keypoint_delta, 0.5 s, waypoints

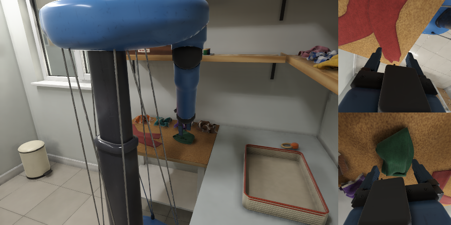R 99 618 1295, -1 100 0, -59 -1 -81, 94. L -332 562 1264, -1 100 0, -10 -1 -100, 70. Base. Camera 1460, -1 35 94, 100 2 0

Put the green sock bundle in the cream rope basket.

R502491493473498517529504497 L500500500 B500500500
